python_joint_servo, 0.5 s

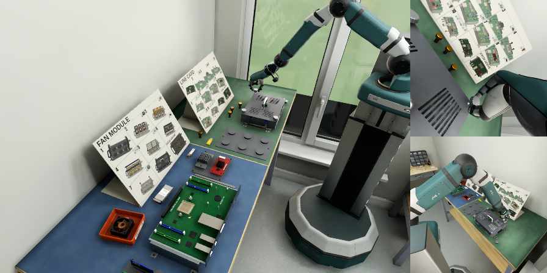R joints 82 53 97 -9 -21, 150 -616 75, -20 -10 -97, 42 -91 0, 10, tips 15 30 124, 15 64 125, 7 45 63. Torso joints 805. Base. Camera 1377 136 832, -57 -54 -62, -69 73 0
arm.servo_j([1.430, 0.927, 1.690, -0.158, -0.366])
arm.gripper.move(0.010)
arm.move_thumb(0.015, 0.030, 0.124)
arm.move_index(0.015, 0.064, 0.125)
arm.move_middle(0.007, 0.045, 0.063)
torso.move(0.805)
base.move(0.000, 0.000, 0.000)

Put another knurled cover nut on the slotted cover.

arm.servo_j([1.431, 0.940, 1.688, -0.169, -0.367])
arm.gripper.move(0.000)
arm.move_thumb(0.016, 0.040, 0.121)
arm.move_index(0.016, 0.055, 0.122)
